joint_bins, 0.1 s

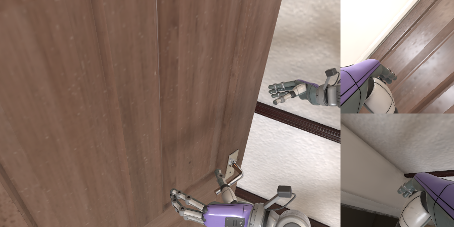R joints 127 68 -52 135 -115 100 -16, 493 -240 1202, 82 46 -33, 31 -85 -42, 96, tips 15 -12 123, 21 106 124, 4 106 125, -13 107 122. L joints 120 57 -37 123 42 -90 129, 549 235 1330, 84 -51 -19, -53 -85 -6, 96, tips 15 12 123, 21 -106 124, 4 -106 125, -13 -107 122. Torso joints 360. Camera 390 668 2104, 30 -58 -76, -89 -46 0

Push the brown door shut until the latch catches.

128 128 128 128 128 128 128 255 128 128 128 128 128 128 128 128 128 128 128 128 128 128 128 128 128 128 128 255 128 128 128 128 128 128 128 128 128 128 128 128 128
